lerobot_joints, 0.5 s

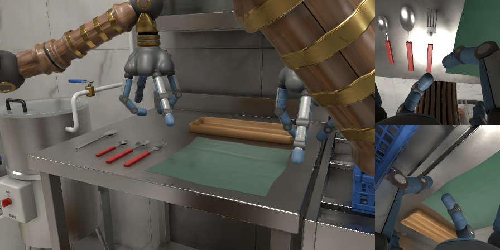R joints 67 39 -73 121 40 -115 -62, 604 -333 109, 17 0 -98, 0 100 0, 30, tips 0 -25 179, 146 0 157, 0 25 179, -146 0 157. L joints 34 51 -76 114 56 -116 -153, 583 69 119, 0 0 -100, 78 -63 0, 29, tips 0 24 163, 145 0 158, 0 -24 163, -140 0 163. Torso joints 424. Camera -116 -412 321, 85 45 -27, 46 -89 -3
{"right_j1.pos": 67.2, "right_j2.pos": 38.9, "right_j3.pos": -72.7, "right_j4.pos": 121.0, "right_j5.pos": 40.4, "right_j6.pos": -115.3, "right_j7.pos": -61.5, "right_grip.pos": 15, "right_thumb_x.pos": 0.0, "right_thumb_y.pos": -24.8, "right_thumb_z.pos": 179.0, "right_index_x.pos": 146.1, "right_index_y.pos": 0.0, "right_index_z.pos": 157.4, "right_middle_x.pos": 0.0, "right_middle_y.pos": 24.7, "right_middle_z.pos": 178.6, "right_ring_x.pos": -146.1, "right_ring_y.pos": 0.0, "right_ring_z.pos": 157.4, "left_j1.pos": 34.2, "left_j2.pos": 50.6, "left_j3.pos": -75.5, "left_j4.pos": 113.6, "left_j5.pos": 55.9, "left_j6.pos": -115.6, "left_j7.pos": -152.5, "left_grip.pos": 15, "left_thumb_x.pos": 0.0, "left_thumb_y.pos": 24.4, "left_thumb_z.pos": 163.2, "left_index_x.pos": 145.5, "left_index_y.pos": 0.0, "left_index_z.pos": 157.7, "left_middle_x.pos": 0.0, "left_middle_y.pos": -24.5, "left_middle_z.pos": 162.6, "left_ring_x.pos": -140.0, "left_ring_y.pos": 0.0, "left_ring_z.pos": 162.8, "t1.pos": 424.5}

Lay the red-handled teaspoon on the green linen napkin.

{"right_j1.pos": 70.2, "right_j2.pos": 41.5, "right_j3.pos": -77.1, "right_j4.pos": 122.2, "right_j5.pos": 42.6, "right_j6.pos": -112.3, "right_j7.pos": -59.0, "right_grip.pos": 15, "right_thumb_x.pos": 0.0, "right_thumb_y.pos": -25.1, "right_thumb_z.pos": 178.5, "right_index_x.pos": 145.9, "right_index_y.pos": 0.0, "right_index_z.pos": 157.8, "right_middle_x.pos": 0.0, "right_middle_y.pos": 25.1, "right_middle_z.pos": 178.3, "right_ring_x.pos": -145.9, "right_ring_y.pos": 0.0, "right_ring_z.pos": 157.8, "left_j1.pos": 39.9, "left_j2.pos": 57.9, "left_j3.pos": -83.0, "left_j4.pos": 115.6, "left_j5.pos": 62.6, "left_j6.pos": -108.6, "left_j7.pos": -125.0, "left_grip.pos": 15, "left_thumb_x.pos": 0.0, "left_thumb_y.pos": 24.3, "left_thumb_z.pos": 163.2, "left_index_x.pos": 145.6, "left_index_y.pos": 0.0, "left_index_z.pos": 157.6, "left_middle_x.pos": 0.0, "left_middle_y.pos": -24.5, "left_middle_z.pos": 162.1, "left_ring_x.pos": -145.6, "left_ring_y.pos": 0.0, "left_ring_z.pos": 157.1, "t1.pos": 424.2}
